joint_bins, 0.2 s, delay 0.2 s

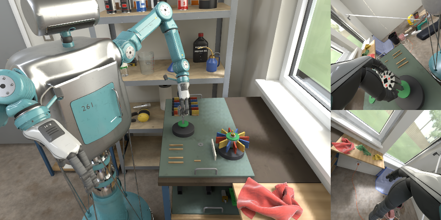R joints 62 61 -29 139 68 -107 58, 390 -267 1178, 0 0 -100, 100 0 0, 96, tips 15 -12 123, 21 106 124, 4 106 125. L joints 3 117 -55 126 16 13 50, 262 400 957, 0 0 -100, -70 72 0, 51, tips 15 -12 125, 24 -78 125, 7 -79 125. Torso joints 381. Base. Camera 770 -412 1541, -52 68 -52, 81 58 -6

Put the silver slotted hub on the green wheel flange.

128 128 128 128 128 128 128 255 128 128 128 128 128 128 128 128 128 125 121 128 124 126 125 126 98 128 128 128 128 128 128 128 128 128 128 128 128 128
